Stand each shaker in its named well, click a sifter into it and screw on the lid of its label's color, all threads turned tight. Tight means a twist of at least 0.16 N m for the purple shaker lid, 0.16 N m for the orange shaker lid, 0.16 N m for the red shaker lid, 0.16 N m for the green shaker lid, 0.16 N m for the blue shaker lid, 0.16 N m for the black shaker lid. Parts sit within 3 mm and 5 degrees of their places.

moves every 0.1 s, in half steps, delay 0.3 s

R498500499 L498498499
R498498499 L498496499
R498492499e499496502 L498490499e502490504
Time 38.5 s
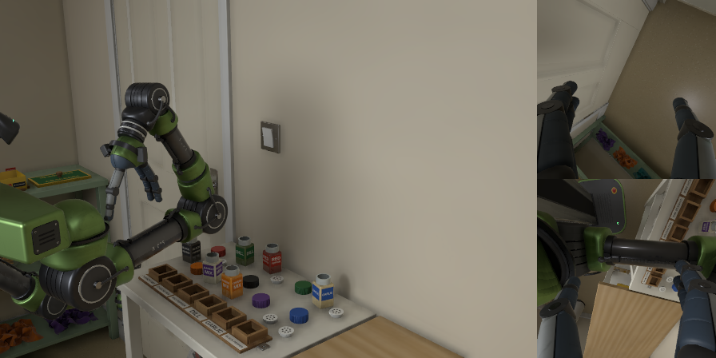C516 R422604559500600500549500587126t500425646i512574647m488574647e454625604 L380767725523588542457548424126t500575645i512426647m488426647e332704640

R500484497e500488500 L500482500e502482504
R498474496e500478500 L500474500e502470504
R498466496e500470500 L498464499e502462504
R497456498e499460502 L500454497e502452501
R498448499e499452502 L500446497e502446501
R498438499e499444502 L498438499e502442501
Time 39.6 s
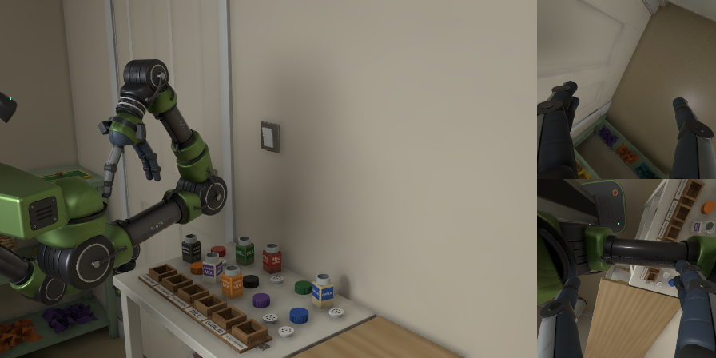C516 R422590559499600500549500587126t500425646i512574647m488574647e454612604 L380753725523588542457548424126t500575645i512426647m488426647e332692640

R500444497e500450500 L498444499e502442504
R500446497e500450500 L500446497e503442502
R498444499e499448502 L500444497e503442502
R497446498e499450502 L500444497e503442502
R498446499e499450502 L498444499e502442504
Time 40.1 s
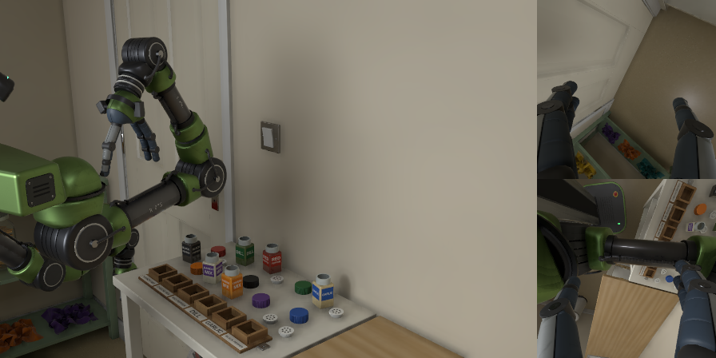C516 R422580559500600500549500587126t500425646i512574647m488574647e454601604 L380743725523588542457548423126t500575645i512426647m488426647e332682640

R497446498e499452502 L498446499e502442504
R498444499e499448502 L498442499e502442504
R498442499e499448502 L498442499e502442504
R500444497e499448502 L498442499e502442504
R498444496e499450502 L498444499e502442504
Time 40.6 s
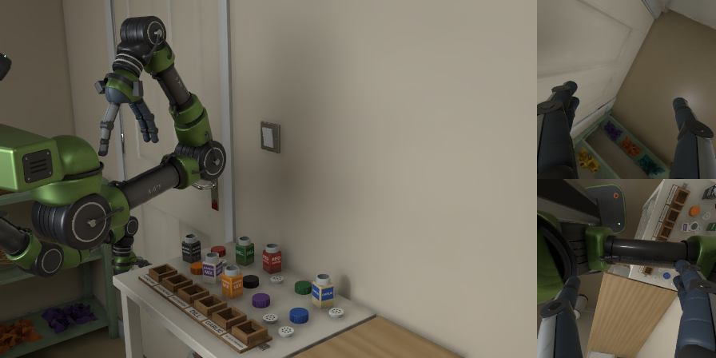C516 R422568559499600500549500587126t500425646i512574647m488574647e454590604 L380731725523588542457548423126t500575645i512426647m488426647e332671640

R498446496e499450502 L498444499e502442504
R497446498e499450502 L498444499e502442504
R498446499e499452502 L498444499e502442504
R498446499e499452502 L500446497e502442504
R498446499e499452502 L500446497e502442504
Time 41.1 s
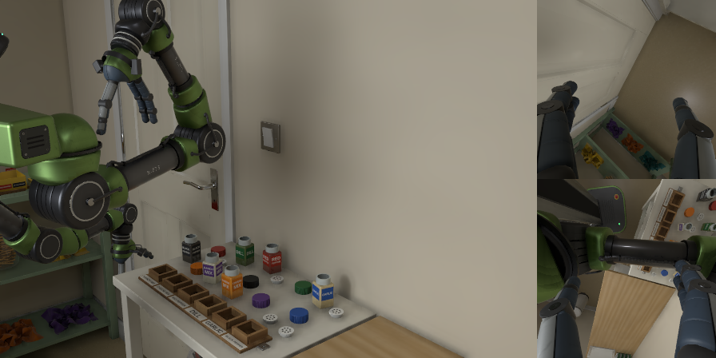C516 R422557559500600500549500587126t500425646i512574647m488574647e454579604 L380720725523588542457548423126t500575645i512426647m488426647e332660640

R497444498e499448502 L500444497e502442504
R498444496e499450502 L498444499e502442504
R498446496e499450502 L498444499e502442504
R500446497e499450502 L498444499e502442504
R498444499e499450502 L498444499e502442504
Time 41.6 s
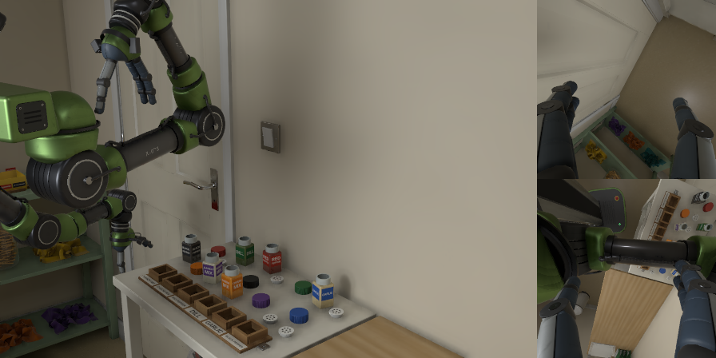C516 R422547559499600500549500587126t500425646i512574647m488574647e454568604 L380709725523588542457548423126t500575645i512426647m488426647e332649640

R498446499e499452502 L498446499e502442504
R497448498e499452502 L498446499e502442504
R497446498e499452502 L498444499e502442504
R497446498e499452502 L500446497e502442504
R497444498e499450502 L500444497e502442504
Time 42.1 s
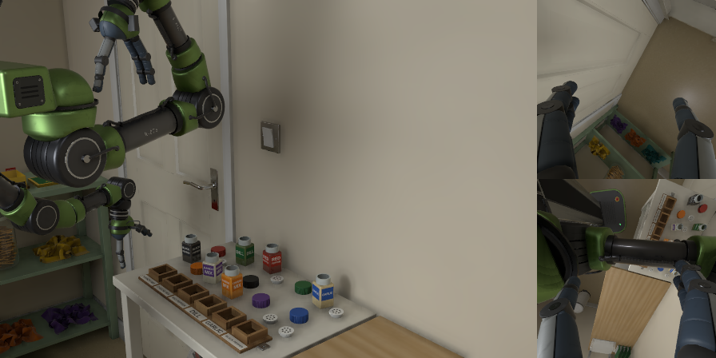C516 R422537559500600500549500587126t500425646i512574647m488574647e454557604 L380700725523588542457548423126t500575645i512426647m488426647e332639640

R500446497e499452502 L500446497e502442504
R500446497e500452500 L498444499e502442504
R500448497e500452500 L498446499e502442504
R497450498e499454502 L498446499e502442504
R497454498e499458502 L498452499e502442504
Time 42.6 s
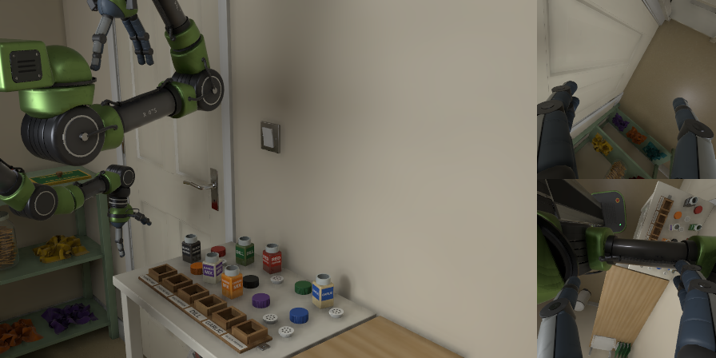C516 R422526559499600500549500587126t500425646i512574647m488574647e454547604 L380689725523588542457548423126t500575645i512426647m488426647e332628640

R497460498e500466503 L498460499e502444504
R497470498e500474503 L498470499e502456504
R498480499 L498480499e502470504
hold
L498492499
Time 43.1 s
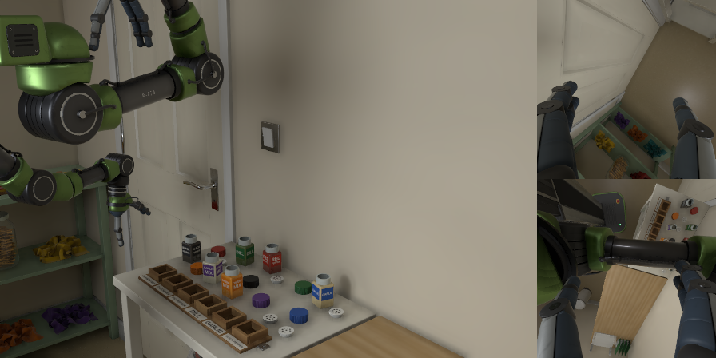C516 R422516559499600500549500587126t500425646i512574647m488574647e454537604 L380679725523588542457548423126t500575645i512426647m488426647e332617640

hold
hold
R498498496
hold
hold
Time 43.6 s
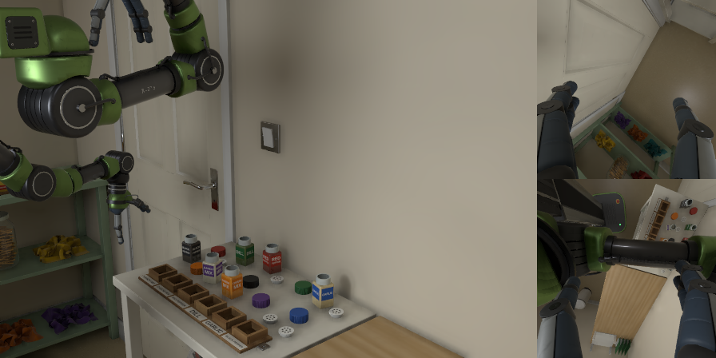C516 R422515559499600500549500587126t500425646i512574647m488574647e454535604 L380677725523588542457548423126t500575645i512426647m488426647e332614640

R500516520497508523500t500506500i500494500m500494500 L508494481502524507500t500493500i500507500m500507500
R503536545494516546500t500512500i500488500m500488500 L517490462503552515500t500488500i500512500m500512500
R516558574493528573500t500511500i500489500m500489500 L524484440503582522500t500488500i500511500m500511500
R531576590495538590500t500511499i500490499m500490499 L531482422502600530500t500489500i500511500m500511500
R546588600499548601500t500511499i500490499m500490499 L532478411501610531500t500489500i500511500m500511500
R556596600504554605500t500511500i500489500m500489500 L533474404500614533500t500489500i500511500m500511500
R561602597508558603500t500512500i500488500m500488500 L531472402501616531500t500489500i500511500m500511500
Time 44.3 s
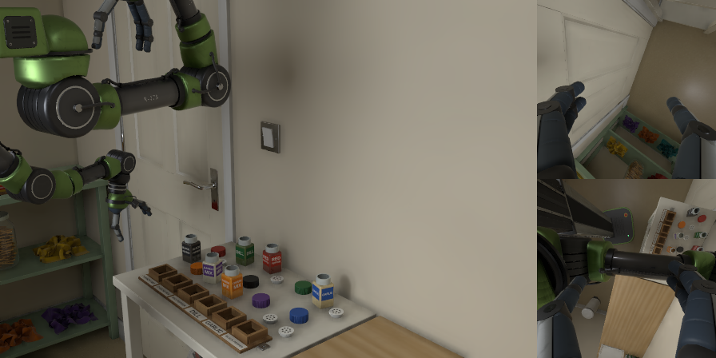C516 R421518563485599498552509585114t500434646i512565647m488565647e460548600 L382676722526588539443546432114t500566646i512435647m488435647e333616637

R564608594509558601500t500513500i500487500m500487500 L531472402502618530500t500489500i500511500m500511500
R561612591509560601500t500505500i500496500m500496500 L530472404503618528500t500500499i500500499m500500499
R558616591509560601500t500520498i500485499m500485499 L532470405505616527500t500488499i500509500m500509500
R551616591508562600500t500504500i500497500m500497500 L532470405505616527500t500497500i500503500m500503500
R544614593505562601500t500520496i500484498m500484498 L532470405504614524500t500495500i500505500m500505500
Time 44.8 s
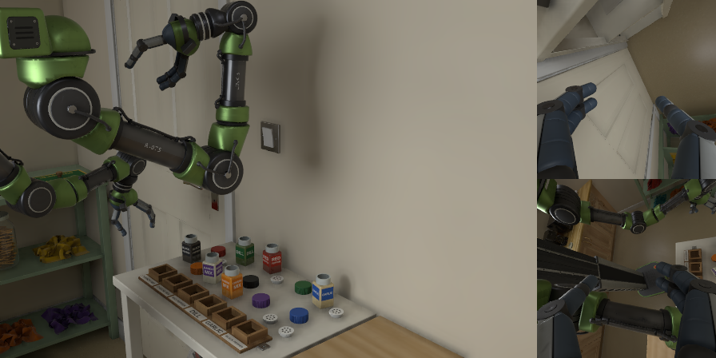C516 R432537585423562516556553564077t500453645i512546647m488546647e464594574 L389672703528595516404529501078t500548646i512453647m488453647e335622626

R534612596502564598500t500494500i500503500m500503500 L532470405505614522500t500488499i500509499m500509499
R528608601497566597500t500493501 L530470404505612519500t500475494i500519497m500519497
R524604605491568592500i500507501m500507501 L530472401505612517500t500502500i500499500m500499500
R521602609485572587500 L530472401505612517500i500494501m500494501
R523600610475574580500 L532472401506612515500
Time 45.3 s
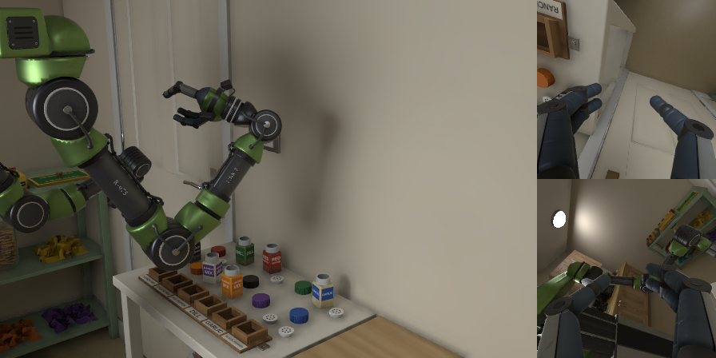C516 R442558604415499553530582549047t500469644i512533646m488533646e436628552 L396666683517598500431512571063t500540645i512460646m488460646e335627615

R524600608467576574500 L533472404507610513500
R528600604458576563500 L528474415507596511500
R530598595450574557500 L522478433507578508500
R530598585443572549500 L513486457505550504500
R530594575440566544500
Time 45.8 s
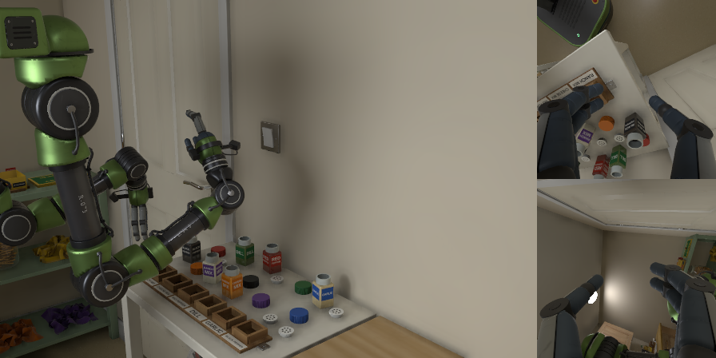C516 R449577627462468587496594533064t500459646i512540647m488540647e404639535 L403661664504600496500504600064t500541645i512460647m488460647e332632604

R525584558442556535500 L500496490500510500500
R521574545445546531500 L498498496
R518564535449540526500
R517572534445538525500
R516586535436536529500
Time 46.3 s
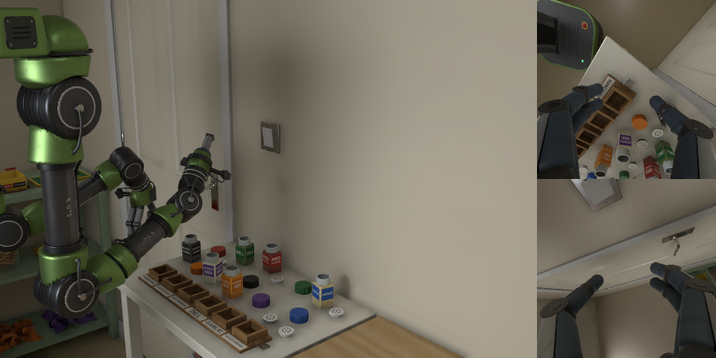C516 R457598644514499599472596505064t500459646i512540647m488540647e393639524 L406658655499600499534502594064t500541645i512460647m488460647e330633600

R509604540426532533500
R505618542422526535500
R504624544420522536500
R505628545419516538500
R508626545418512540500
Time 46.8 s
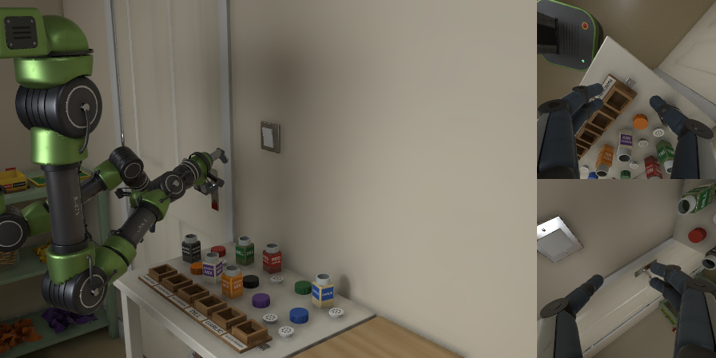C516 R462615651535541584452585479064t500459646i512540647m488540647e397639530 L406658655499600498535502594064t500541645i512460647m488460647e330633600

R512622543418508542500
R514612537420504544500
R519600530421502545500
R518576519431500542500
R517552508444500535500
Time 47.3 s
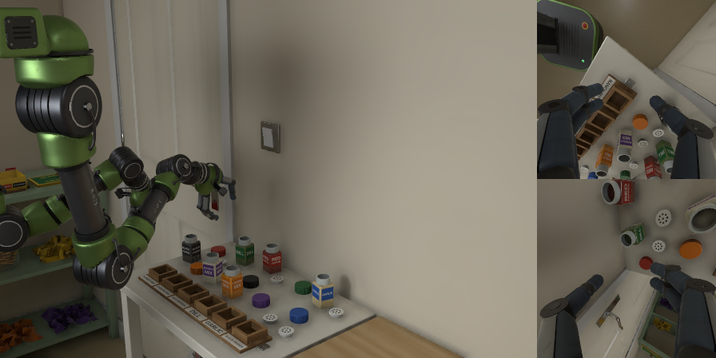C516 R464642660526586544430548448064t500459646i512540647m488540647e406636552 L406658655499600498535502594064t500541645i512460647m488460647e330633600

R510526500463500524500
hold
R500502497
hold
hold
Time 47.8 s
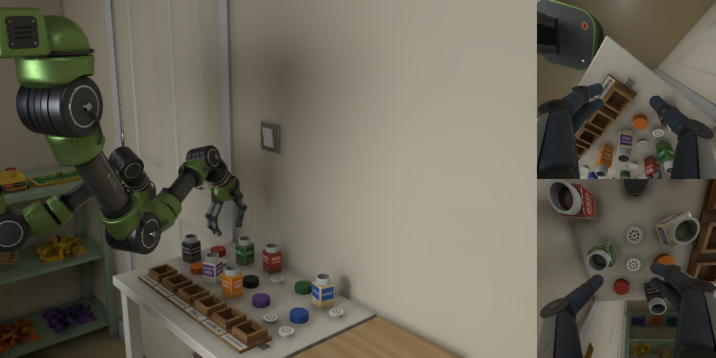C516 R467657663502600504423504437064t500459646i512540647m488540647e418625575 L406658655499600498535502594064t500541645i512460647m488460647e329633600

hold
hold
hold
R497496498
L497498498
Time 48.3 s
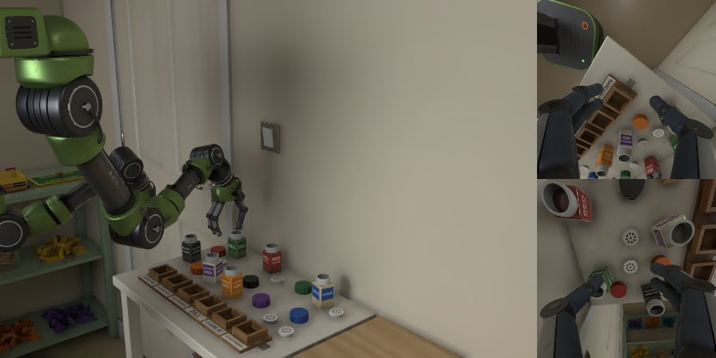C516 R467658663498600498423498436064t500459646i512540647m488540647e419624577 L406658655499600498535502594064t500541645i512460647m488460647e329633600

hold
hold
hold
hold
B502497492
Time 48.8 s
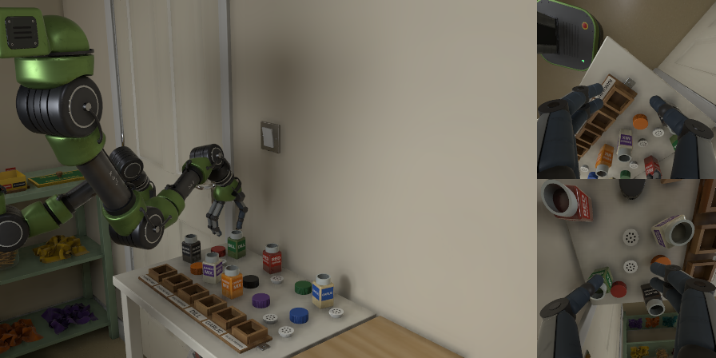C516 R467658663498600499423498436064t500459646i512540647m488540647e419624577 L405658655499600498535502594064t500541645i512460647m488460647e329633600

B506491478
L501498498 B510483461
B513477447
B515473437
B516471432
B516470432
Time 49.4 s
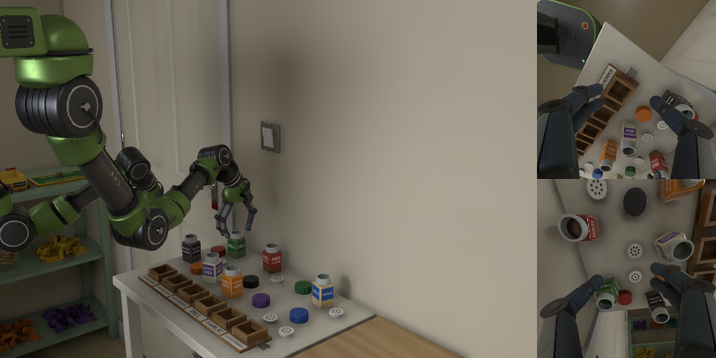C516 R477657655499600498419498441064t500459646i512540647m488540647e425624572 L415658651500600498541502591064t500541645i512460647m488460647e337633601

B515473437
B512477446
B509483459
B506489475
hold
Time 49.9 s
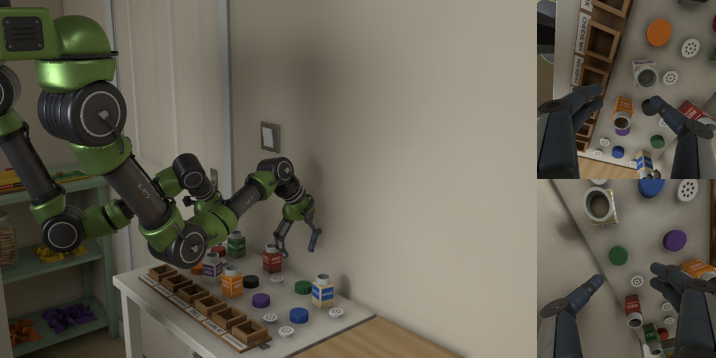C516 R520658616498600499407498463064t500459646i512540647m488540647e447624549 L459658627498600499561502579064t500541645i512460647m488460647e369633598

hold
hold
hold
hold
hold
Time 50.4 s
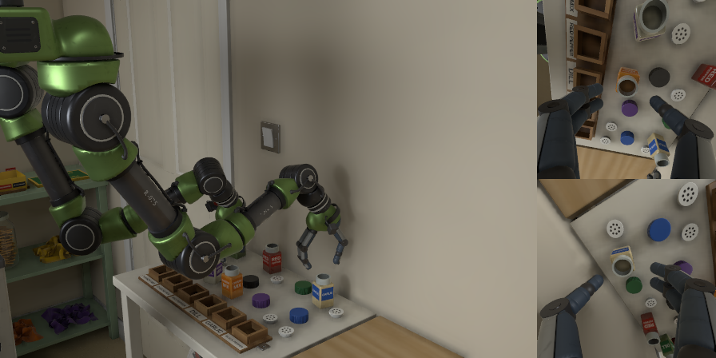C516 R531658601498600499404498471064t500459646i512540647m488540647e453624540 L471658617498600499568502574064t500541645i512460647m488460647e380633595

hold
hold
hold
R503520502t500502500i500498500m500498500 L498522499t500498500i500502500m500502500
R509544505t500510500i500490500m500490500 L504546498t500490500i500510500m500510500
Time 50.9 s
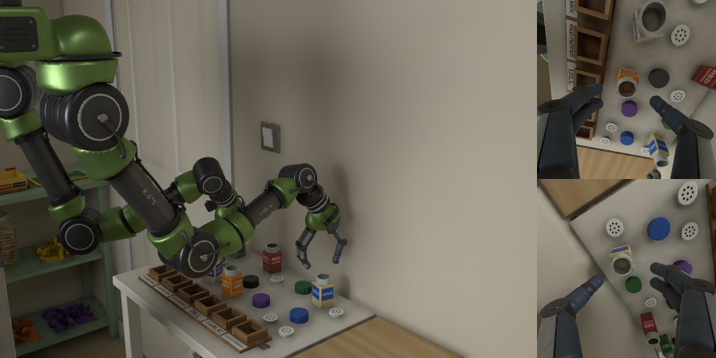C516 R531658601498600499404498470064t500459646i512540647m488540647e453624540 L471658617498600499568502574064t500541645i512460647m488460647e380633595

R510560503t500512500i500488500m500488500 L504562498t500488500i500512500m500512500
R506562502t500512500i500488500m500488500 L504562498t500488500i500512500m500512500
R501546498t500511500i500488500m500488500 L498546499t500492500i500508500m500508500
R498528499t500504499i500497499m500497499 L498530499t500496499i500504499m500504499
R498512499501500498500t500501500i500497500m500497500 Lt500497500i500503500m500503500
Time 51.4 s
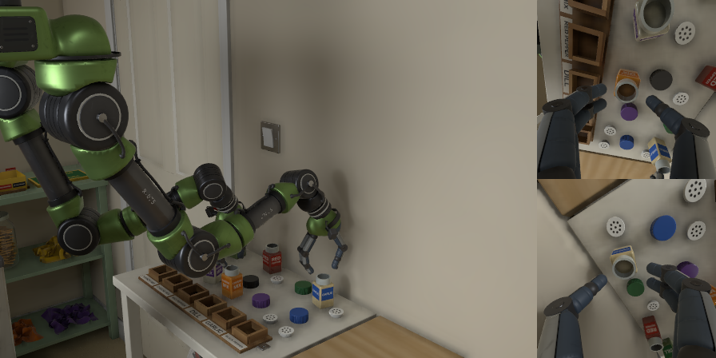C516 R532663602498600499404498470050t500466646i512533647m488533647e454624540 L472663617498600499568502574050t500534645i512467647m488467647e379634595

Rt500504499i500497499m500498499 Lt500497499m500502499
Rt500509498i500493499m500494499 Lt500493499i500506499m500506499
Rt500514496i500490498m500491498 Lt500488496i500509497m500509497
Ri500489498m500491498 Lt500488496i500510497m500509497
Rt500511497i500491498m500492498 L497498500t500488496i500510497m500510497
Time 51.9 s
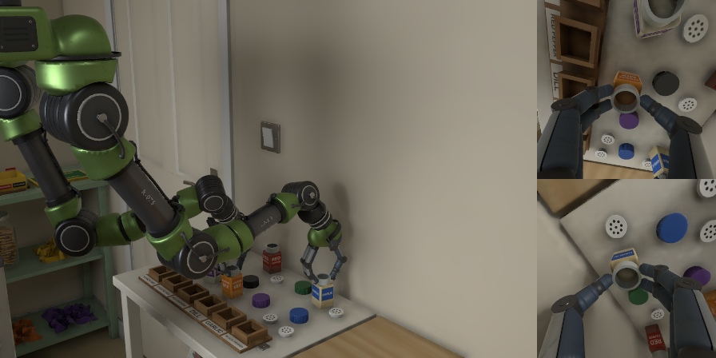C516 R533669602498600499404498470034t500474646i512525646m488524646e453624539 L472669617499600499568502574034t500526645i512475647m488475646e377634595

R496498499t500508498i500492498m500494499 Lm500510498
R494492498 L496492499t500489497
R482472494500496500500 L483472502
R467450487500494500500 L465450508500502500500
R436436475500490500500 L435436518
R408438465500488500500 L406436525500504500500
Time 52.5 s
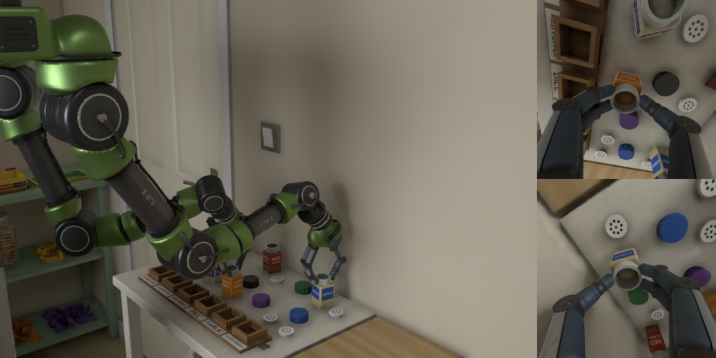C516 R532669602498600500404498470031t500476645i512524647m488523646e453625539 L472670617499600499568502574031t500524644i512476646m488476646e377634595

R385450455500488500500t500510497i500491498m500493498 L383446532500504500500
R373462451500488500500t500511496i500490497m500492497 L373460535500506500500
R370474448500488500500t500513496i500489497m500491497 L369474537
R368484447499488502500 L370488535500504500500
R368492447499488502500 L388506529500504500500
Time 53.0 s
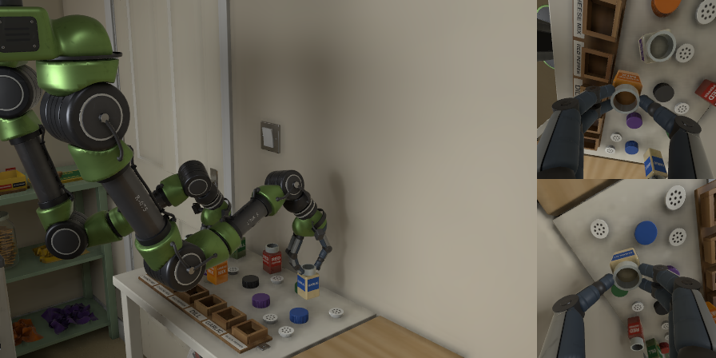C516 R520660597499600500406499465031t500476645i512524647m488523647e445630534 L459659620499600499569502572031t500524645i512476646m488476646e369637595

R368498447499488502500 L413520523500504500500
R368502447499488502500 L443520514
R371508447500486500500
R386514454499486502500
R407518460499488502500
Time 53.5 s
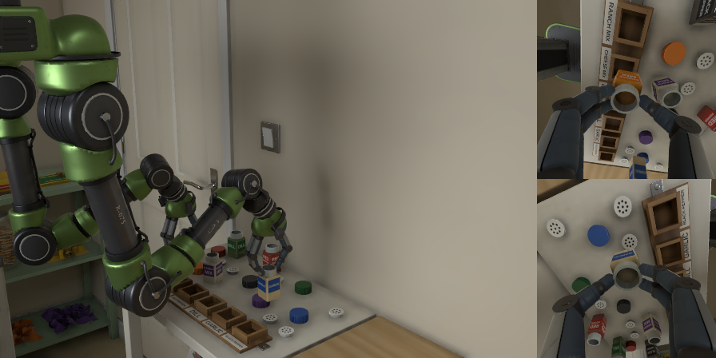C516 R494656587499600500410499457031t500476645i512524647m488523646e429637520 L436658627499600498571502570031t500524645i512476646m488476646e349639592

R439514475499492502500
hold
hold
hold
R498498499
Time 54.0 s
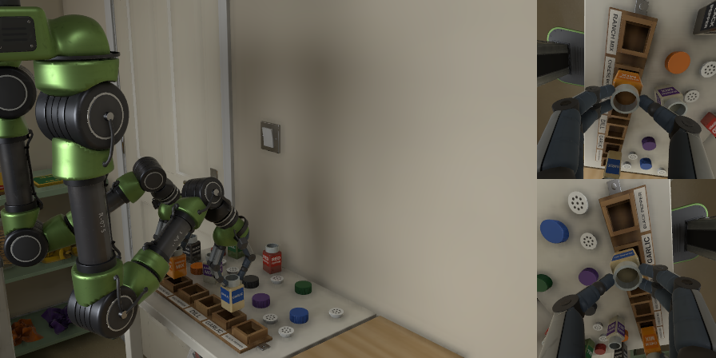C516 R474659579499600499413499450031t500476645i512524647m488523646e416639505 L432659628499600498572502570031t500524645i512476646m488476646e346639591

hold
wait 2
R500500500499504502500 L498506499498500499500
R500502500496508502500 L500514500496500499500
R500506500 L500520500
R500512500 L498522499
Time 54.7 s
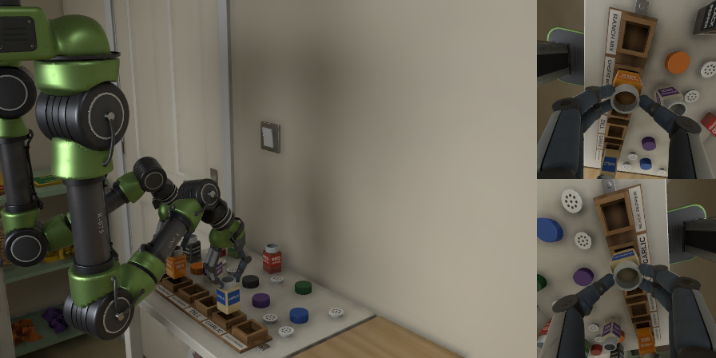C516 R472659578499600499414498449031t500476645i512524647m488523646e415639504 L432660628499600498572502570031t500524645i512476646m488476646e346639591

R498516499 L498526499
R498520499 L497530498
R497524498 L498528499
R498528499 L498524499
R498528499
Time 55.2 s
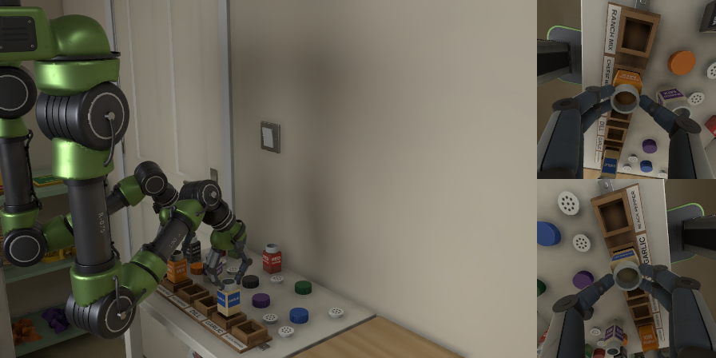C516 R472661579498600497412496452031t500476645i512524647m488523646e416639505 L433663628499600497572503570031t500524645i512476646m488476646e345639591

R498524499 L498508499
R498516499
hold
hold
hold
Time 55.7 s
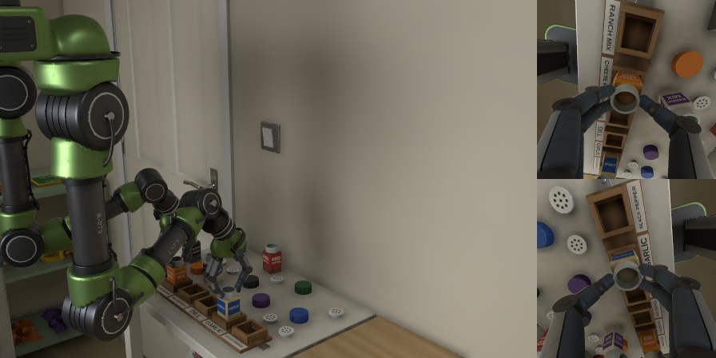C516 R472667578498600497412496452031t500476645i512524647m488523646e415639503 L433668628499600497572503570031t500524644i512476646m488476646e343639590

Rt500509498i500491497m500493498 Lt500492498i500507498m500508498
Rt500503499i500497499m500498499 L498500499t500497499i500503499m500503499
Rt500499500i500501500m500501500 L498498499t500501500i500499500m500499500
R500496500t500498500i500502500m500502500 L498494499500498500500t500502500i500498500m500498500
R501478506500496500500t500497500i500503500m500503500 L498476499500488500500t500503500i500497500m500497500
R504458518501492498500t500496500i500504500m500504500 L500460500502474501500t500504500i500496500m500496500
R509440540501484498500t500488500i500511500m500512500 L513452506502464501500t500511500i500489500m500489500
R514434562502478497500 L530458514502456501500
R520440582504474498500i500507500 L553470524502454501500t500508501
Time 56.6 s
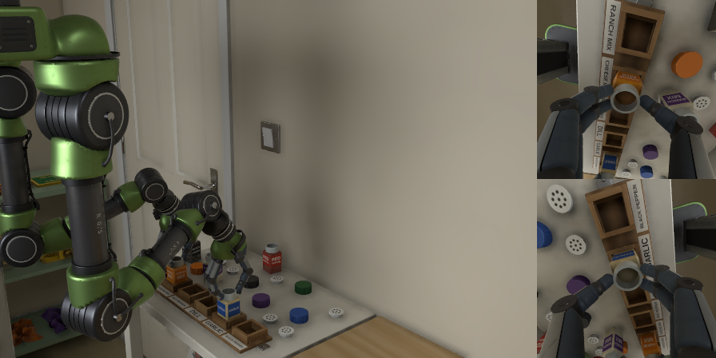C516 R472667579498600497412496452035t500474645i512527647m488525646e415639503 L433667628499600496571503570035t500526645i512474646m488474646e344639590

R522454591504472498500 L572482534502452501500
R520472585504472498500 L586494540502452501500
R515488571504474498500 L592502542502452501500m500499500
R510496546504482498500 L584516538503454500500
L569526532503458500500
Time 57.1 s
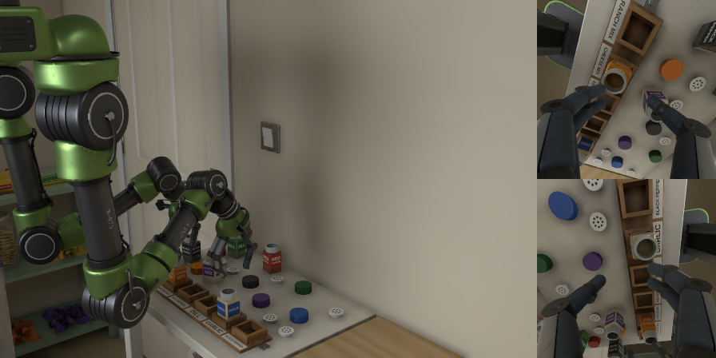C516 R475657589499600498419498442057t500462645i512537647m488536646e422638515 L438660631500600497551503586057t500537645i512464646m488464646e356639594

R499500507 L545524520503472500500
hold
hold
R498498499500500500500
hold
